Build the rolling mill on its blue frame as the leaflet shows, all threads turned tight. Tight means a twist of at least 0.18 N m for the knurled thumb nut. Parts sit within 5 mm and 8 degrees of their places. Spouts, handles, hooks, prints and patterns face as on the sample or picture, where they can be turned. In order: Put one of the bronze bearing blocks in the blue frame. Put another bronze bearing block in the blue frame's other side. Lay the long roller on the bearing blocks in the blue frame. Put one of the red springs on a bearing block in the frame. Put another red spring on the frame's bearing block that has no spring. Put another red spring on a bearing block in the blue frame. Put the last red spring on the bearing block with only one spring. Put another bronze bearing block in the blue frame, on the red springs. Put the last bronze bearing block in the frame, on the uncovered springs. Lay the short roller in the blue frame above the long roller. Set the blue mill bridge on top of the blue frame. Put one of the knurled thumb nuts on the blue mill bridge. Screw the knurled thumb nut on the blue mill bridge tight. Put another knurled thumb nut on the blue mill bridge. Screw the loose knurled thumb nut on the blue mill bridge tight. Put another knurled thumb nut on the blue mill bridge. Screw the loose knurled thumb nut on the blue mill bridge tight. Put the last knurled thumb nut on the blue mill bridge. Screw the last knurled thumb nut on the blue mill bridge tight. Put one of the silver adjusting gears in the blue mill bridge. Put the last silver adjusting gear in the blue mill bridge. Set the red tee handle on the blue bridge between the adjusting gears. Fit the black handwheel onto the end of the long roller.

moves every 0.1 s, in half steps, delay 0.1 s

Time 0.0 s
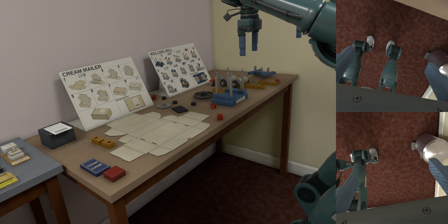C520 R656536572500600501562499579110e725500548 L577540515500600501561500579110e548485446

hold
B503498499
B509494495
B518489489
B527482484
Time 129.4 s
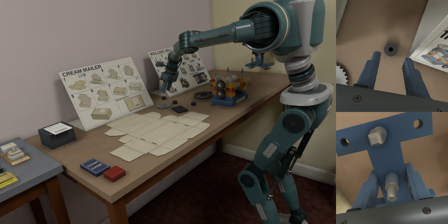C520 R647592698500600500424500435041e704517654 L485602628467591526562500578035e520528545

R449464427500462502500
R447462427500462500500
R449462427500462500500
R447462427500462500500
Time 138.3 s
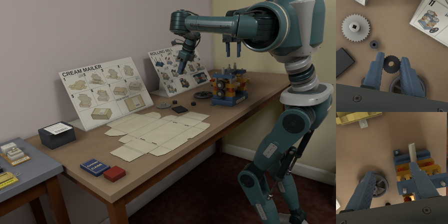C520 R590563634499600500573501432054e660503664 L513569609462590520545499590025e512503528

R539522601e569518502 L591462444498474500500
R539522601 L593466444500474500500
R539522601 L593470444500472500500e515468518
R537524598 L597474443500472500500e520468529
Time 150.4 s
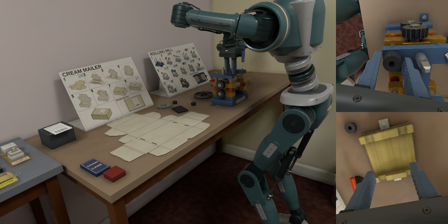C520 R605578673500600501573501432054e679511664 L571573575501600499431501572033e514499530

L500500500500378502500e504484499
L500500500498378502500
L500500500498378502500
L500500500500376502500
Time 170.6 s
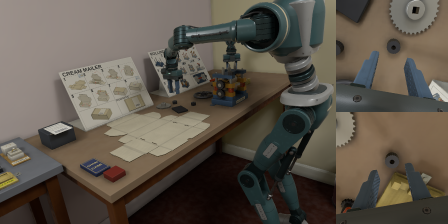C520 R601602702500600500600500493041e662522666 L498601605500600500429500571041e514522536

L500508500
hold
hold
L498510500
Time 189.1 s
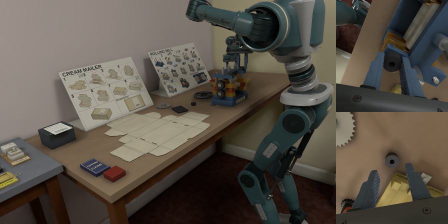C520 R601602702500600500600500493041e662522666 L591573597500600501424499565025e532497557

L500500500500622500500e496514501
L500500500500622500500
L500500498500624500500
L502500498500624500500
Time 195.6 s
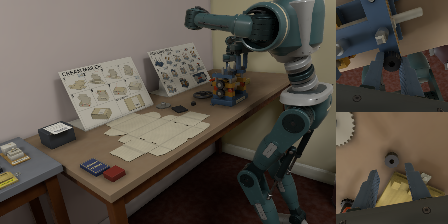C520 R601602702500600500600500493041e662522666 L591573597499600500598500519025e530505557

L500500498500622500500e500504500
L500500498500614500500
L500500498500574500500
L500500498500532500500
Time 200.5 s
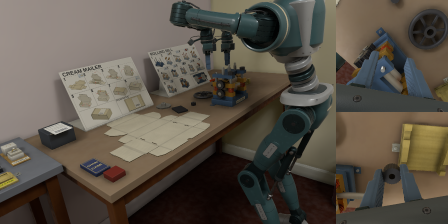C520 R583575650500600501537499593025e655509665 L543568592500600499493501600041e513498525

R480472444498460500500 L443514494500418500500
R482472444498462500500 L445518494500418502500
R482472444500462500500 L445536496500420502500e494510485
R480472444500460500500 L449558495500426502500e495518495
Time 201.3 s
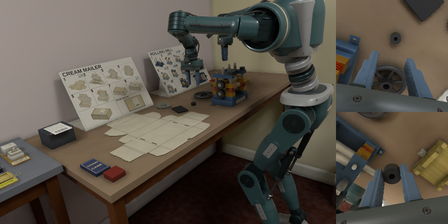C520 R574563626499600501480499598025e640503661 L524592591501600500415501553041e510509523

R483478456500470500500 L498566500
R487484469498478500500e478486489 L500542498
R494492485498488500500 L500518500
hold
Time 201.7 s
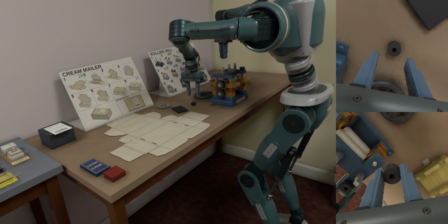C520 R572559619499600500463499593025e635500659 L524602591500600500414500552041e510514525

hold
R500500500
R502500498
R506504489
R513512478
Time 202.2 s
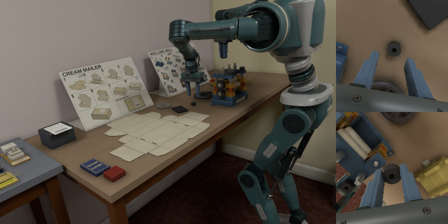C520 R572560619499600500463499593025e635500659 L524602591500600500415500552041e510515525

R519522467502500498500
R521532461
R514542472
R506544489
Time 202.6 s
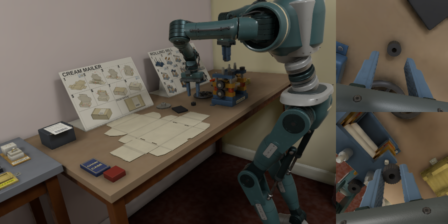C520 R575565612500600501463499593025e633503658 L524602591500600500415500552041e510514525

R502536498
R500526500
R500516500
R500510500
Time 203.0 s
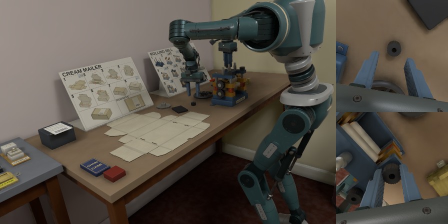C520 R576572611500600501463499593025e632506659 L524602591500600500415500552041e510514525

R500506500
hold
hold
R502504500500548500500
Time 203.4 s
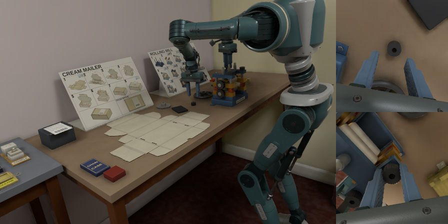C520 R576573612500600501463499593025e632506659 L524602591500600500415500552041e510514525

R502504500500596500500e500492498
R502504500500618500500
R502504500500620500500
R500504500500620500500
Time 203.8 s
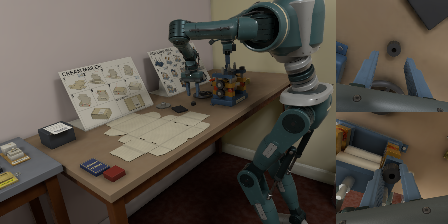C520 R576573612500600500538500593025e632505659 L524602591500600500415500552041e510515525

R500504500502618502500e498492498
R500504500502618502500
R502504500502620500500
R502504500502620500500e497488496
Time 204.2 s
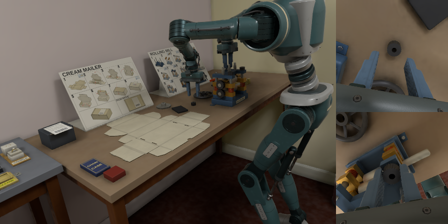C520 R576573612500600500595500531025e632504658 L524602591500600500415500552041e510514525

R502504500502618500500
R502504500502620500500
R502504500502622500500
R502504500502620500500e495484493
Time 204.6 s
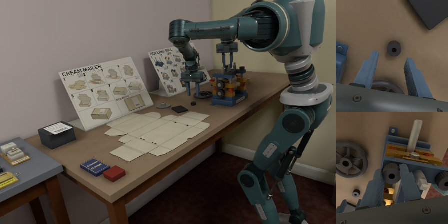C520 R576573612500600500585500448025e632502658 L524602591500600500415500552041e510514525

R502504500502618500500
R502502500502620500500
R502502500502620500500
R502502500502620500500
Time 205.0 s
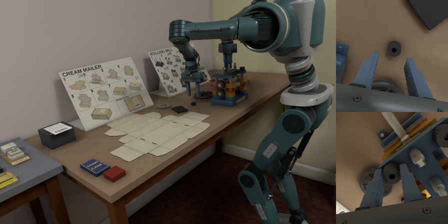C520 R576573612499600500516500401025e632499657 L524602591500600500415500552041e510515525

R502502500502620500500
R502502500502620500500e495482493
R502502500502620498500
R502502500502618498500
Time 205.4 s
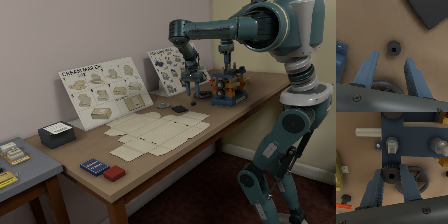C520 R576573612499600500443500418025e632497657 L524602591500600500415500552041e510514525

R502502500502618498500
R502502500502618498500
R502502500502618498500e495484493
R502502500502618500500
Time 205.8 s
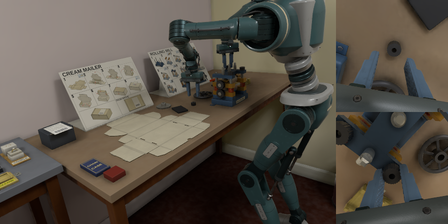C520 R576573612499600501400499490025e632495656 L524602591500600500415500552041e510514525

R502502500502610500500
R502502500500572498500
hold
hold
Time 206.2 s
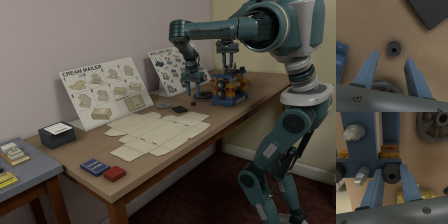C520 R576573612499600501414499551025e631492654 L524602591500600500415500552041e510514525

hold
R502502500500450498510e498500498
R502502500500402498508
R502502500500380498500
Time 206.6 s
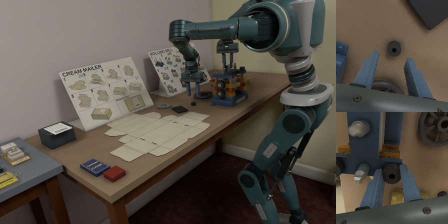C520 R576573611500600501402500520033e631493655 L524602591500600500415500552041e510515525

R498500500500378500500
R498498500500378500500
R500498500500378498500e501510504
R500498502500378500500
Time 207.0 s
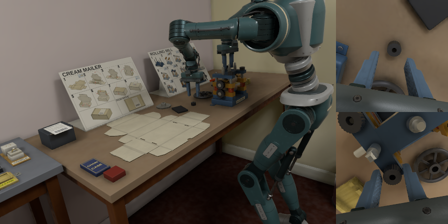C520 R576573611500600501416500445033e631496656 L524602591500600500415500552041e510515525

R500500500500378500500
R500500500500378500500
R500500500500378498500e501510504
R500500500500378498500
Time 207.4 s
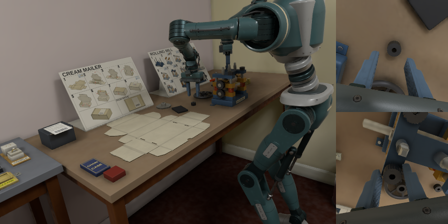C520 R576573612500600501502501400033e632499657 L524602591500600500415500552041e510514525

R498500500500380500500
R498500500500378500500e500510502
R500500500500380498500
R500498500500378498500
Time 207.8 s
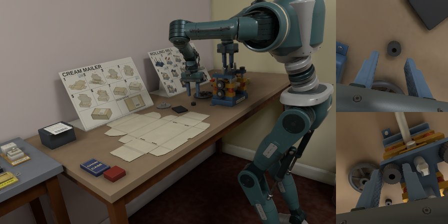C520 R576573612500600502578501438033e632501658 L524602591500600500415500552041e510515525

R500500500498380498500e503508504
R500500500498378498500
R500500500500378500500
R500500500500378500500e502504502
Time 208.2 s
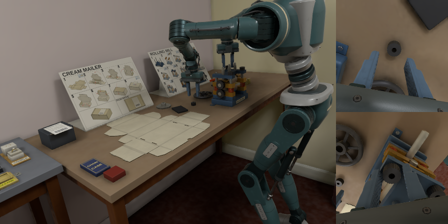C520 R576573612500600501598500521033e632504658 L524602591500600500415500552041e510514525

R500500500500378500500
R500500500500380498500
R500500500500380498500
R500500500500378498500e500506502
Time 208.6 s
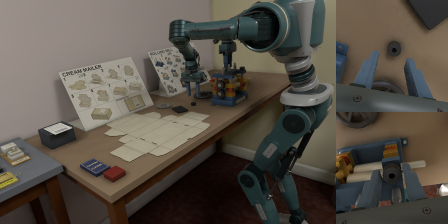C520 R576573612500600501555499584033e632504658 L524602591500600500415500552041e510515525

R500498500500394500467
R500498500500476500500
R500500500500566500500
R500502500500614500500e500488498
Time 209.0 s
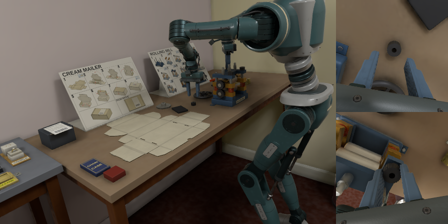C520 R576573612500600501516499599026e632506659 L524602591500600500415500552041e510514525

R500502500500622500500
R500502500500622502500
R500502500500622502500
R500502500500622502500
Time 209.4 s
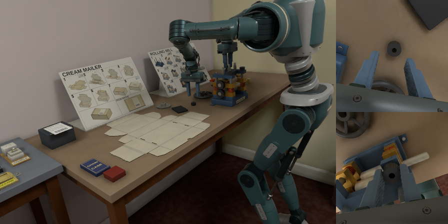C520 R576573612500600501587500550025e632504658 L524602591500600500415500552041e510515525

R500502500502622502500e500488498
R500502500502622502500
R500502500502622502500
R502502500502622502500e499484496
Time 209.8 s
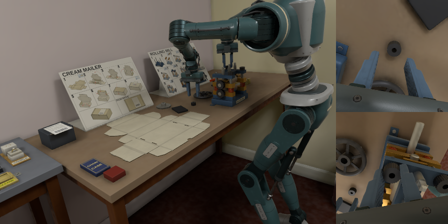C520 R576573612500600500588500453025e632502658 L524602591500600500415500552041e510515525

R502502500502622502500
R502502500502622502500
R502502500504624501500
R502502500504622499500
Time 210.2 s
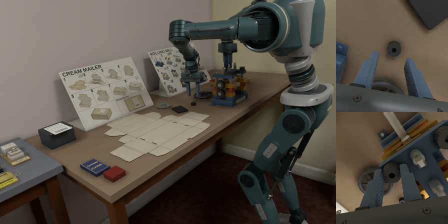C520 R576573612500600500519500402025e632500657 L524602591500600500415500552041e510515525

R502502500504622499500e495480493
R502502500504622499500
R502502500504622499500
R502502500504622499500
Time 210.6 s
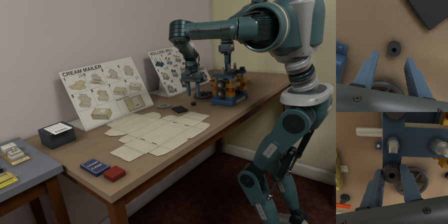C520 R576573612499600500444500417025e632497657 L524602591500600500415500552041e510515525

R502502500502622500500
R502502500502622498500e493482491
R502502500502622498500
R502502500502622498500
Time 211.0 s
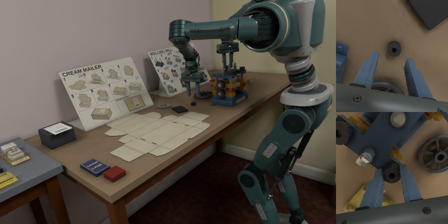C520 R576573612499600500400499491025e632495656 L524602591500600500415500552041e510514525

R502502500502614498500
R502502500502574498500
hold
hold
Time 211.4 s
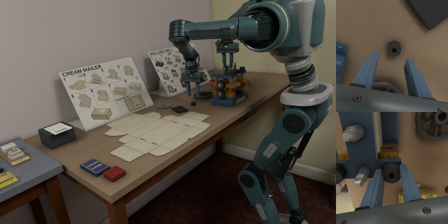C520 R576573612499600501416499554025e631492654 L524602591500600500415500552041e510514525

R502502500502500498500
hold
hold
R502502500500450498510
R502502500500400498508e498510502
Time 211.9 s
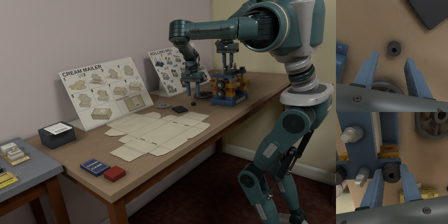C520 R576573612499600501414499552025e632492655 L524602591500600500415500552041e510514525

R500500500502378498500
R498498500502378500500
R498500500500378498500
R500500500500376498500
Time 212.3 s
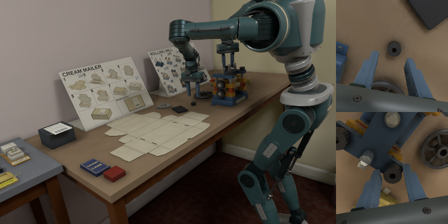C520 R576573611500600501402500478033e631494655 L524602591500600500415500552041e510514525

R500500500500378500500e503510504
R500500500500378500500
R500500500500378500500
R500500500500376498500
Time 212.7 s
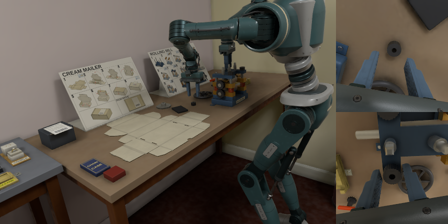C520 R576573611500600501466501406033e632498657 L524602591500600500415500552041e510515525

R500500500500378498500e501510504
R500500500500376498500
R500500500500378500500
R500500500498378500500e502508502
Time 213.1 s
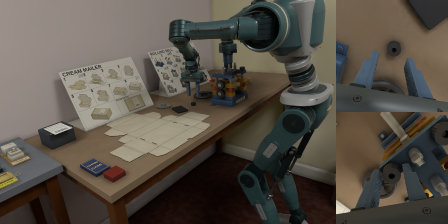C520 R576573611500600502543502410033e632500657 L524602591500600500415500552041e510514525

R500500500498378498500
R500500500500378498500
R500500500500378500500
R500500500500378500500e500508502
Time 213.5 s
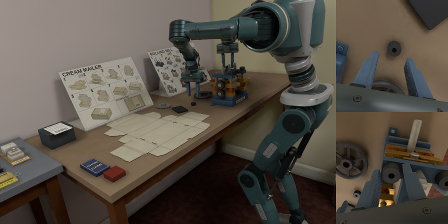C520 R576573611500600501599500488033e632503658 L524602591500600500415500552041e510515525

R500500500500378498500
R500500500500376498500
R500502500500378498500e500502500
R500500500500378500500
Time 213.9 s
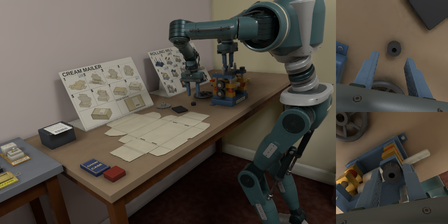C520 R576573612500600501571499570033e632505658 L524602591500600500415500552041e510515525

R500500500500378500500
R500500500500394498467
R500500500500476498500
R500500500500566500500e500494500
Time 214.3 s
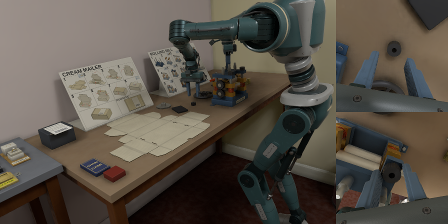C520 R576573612500600501506499600031e632506659 L524602591500600500415500552041e510515525

R500500500500614502500
R500500500500622502500
R500500500500624502500e499486496
R500500500502624502500
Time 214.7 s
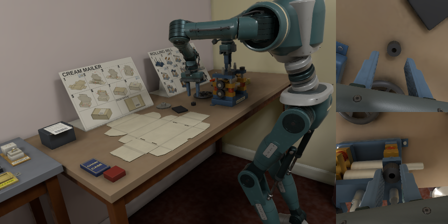C520 R576573612500600501565499576025e632505658 L524602591500600500415500552041e510514525

R500500500502622502500
R500500500502622502500
R500500500502622502500
R500500500504622501500e497486496
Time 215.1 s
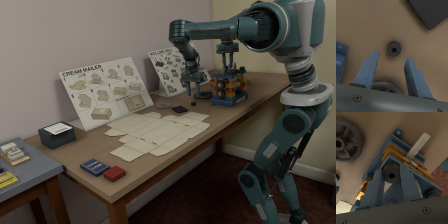C520 R576573611500600500600500497025e632503658 L524602591500600500415500552041e510515525

R502500500504622501500
R502500500504622501500
R502500500502622502500e499484496
R502500500504622499500
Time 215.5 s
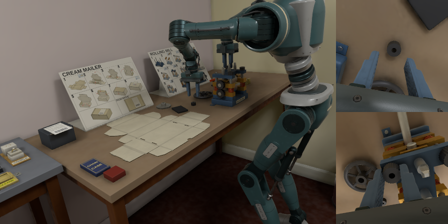C520 R576573611500600500551500414025e632500657 L524602591500600500415500552041e510514525

R502500500504622499500
R502500500504622499500
R502500500504622499500
R502500500504622499500e495480493
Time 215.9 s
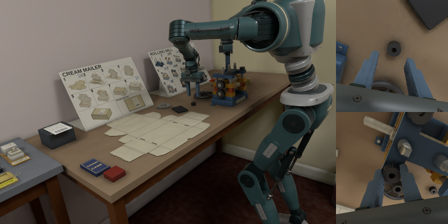C520 R576573612499600500465500406025e632499657 L524602591500600500415500552041e510514525

R502500500504622499500
R502500500504624499500
R502500500502622498500
R502500500502622498500e492480489
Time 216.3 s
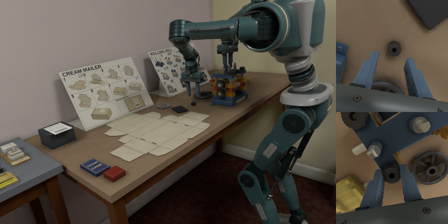C520 R576573612499600500409499459025e632496656 L524602591500600500415500552041e510514525

R502500500502622498500
R502500500502614498500
R502500500502574498500
hold
